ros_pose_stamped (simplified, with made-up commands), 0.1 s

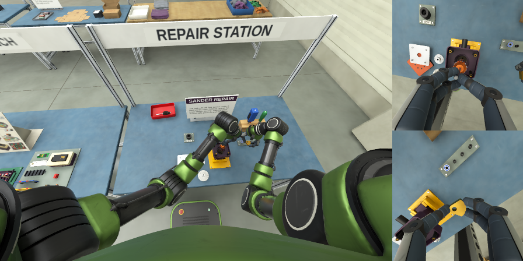R 471 -354 174, -1 -2 -100, -56 -83 2, 21, tips 0 -21 145, 12 18 146, -12 17 146. L 452 -193 236, 7 14 -99, 7 -99 -14, 0, tips 0 7 144, 12 -7 147, -12 1 143. Base. Head -4 58. Camera 103 -8 944, 53 -4 -85, -7 -100 0
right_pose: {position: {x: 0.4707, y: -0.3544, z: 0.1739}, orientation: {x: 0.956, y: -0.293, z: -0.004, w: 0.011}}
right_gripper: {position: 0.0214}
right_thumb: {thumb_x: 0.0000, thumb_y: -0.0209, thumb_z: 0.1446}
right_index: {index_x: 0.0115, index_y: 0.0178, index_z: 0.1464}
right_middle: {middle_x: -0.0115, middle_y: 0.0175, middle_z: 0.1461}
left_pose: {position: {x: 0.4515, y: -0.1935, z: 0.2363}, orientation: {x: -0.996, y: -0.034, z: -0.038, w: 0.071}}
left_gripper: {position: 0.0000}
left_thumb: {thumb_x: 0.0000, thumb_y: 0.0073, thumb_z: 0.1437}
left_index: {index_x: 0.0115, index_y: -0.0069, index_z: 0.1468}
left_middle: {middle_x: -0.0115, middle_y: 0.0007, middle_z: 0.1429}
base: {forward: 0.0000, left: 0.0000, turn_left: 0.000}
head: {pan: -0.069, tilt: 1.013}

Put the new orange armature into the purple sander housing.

right_pose: {position: {x: 0.4706, y: -0.3541, z: 0.1742}, orientation: {x: 0.956, y: -0.293, z: -0.004, w: 0.011}}
right_gripper: {position: 0.0066}
right_thumb: {thumb_x: 0.0000, thumb_y: -0.0047, thumb_z: 0.1386}
right_index: {index_x: 0.0115, index_y: 0.0010, index_z: 0.1396}
right_middle: {middle_x: -0.0115, middle_y: 0.0048, middle_z: 0.1414}
left_pose: {position: {x: 0.4516, y: -0.1933, z: 0.1977}, orientation: {x: -0.996, y: -0.034, z: -0.039, w: 0.073}}
left_thumb: {thumb_x: 0.0000, thumb_y: -0.0068, thumb_z: 0.1367}
left_index: {index_x: 0.0115, index_y: 0.0133, index_z: 0.1364}
left_middle: {middle_x: -0.0115, middle_y: 0.0069, middle_z: 0.1391}
head: {pan: -0.070, tilt: 1.013}
